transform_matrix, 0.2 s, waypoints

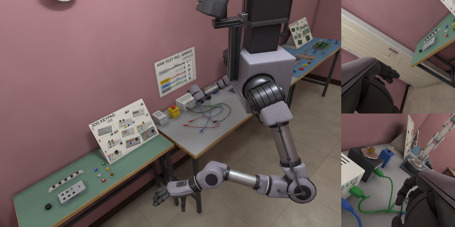R 153 -623 86, -10 -14 -99, -73 -66 17, 9, tips 15 30 108, 22 64 109, 5 44 74, -11 40 66, -27 38 60. L 442 383 263, 43 27 -86, -89 26 -37, 96, tips 15 12 123, 26 -105 124, 5 -106 125, -16 -106 122, -40 -102 103. Base. Camera 351 886 1067, 5 -82 -58, -99 2 -12
right matrix: 0.676 -0.731 -0.096 0.153 -0.736 -0.662 -0.143 -0.623 0.041 0.168 -0.985 0.086; gripper: 0.009; thumb: 0.015 0.030 0.108; index: 0.022 0.064 0.109; middle: 0.005 0.044 0.074; ring: -0.011 0.040 0.066; little: -0.027 0.038 0.060
left matrix: -0.122 -0.895 0.429 0.442 -0.928 0.257 0.271 0.383 -0.353 -0.365 -0.862 0.263; gripper: 0.096; thumb: 0.015 0.012 0.123; index: 0.026 -0.105 0.124; middle: 0.005 -0.106 0.125; ring: -0.016 -0.106 0.122; little: -0.040 -0.102 0.103
base: 0.000 0.000 0.000

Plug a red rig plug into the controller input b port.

right matrix: 0.707 -0.702 -0.084 0.159 -0.706 -0.694 -0.141 -0.616 0.040 0.159 -0.986 0.085; gripper: 0.008; thumb: 0.016 0.030 0.108; index: 0.022 0.063 0.110; little: -0.027 0.038 0.059
left matrix: -0.122 -0.895 0.429 0.442 -0.928 0.257 0.271 0.383 -0.352 -0.365 -0.862 0.263
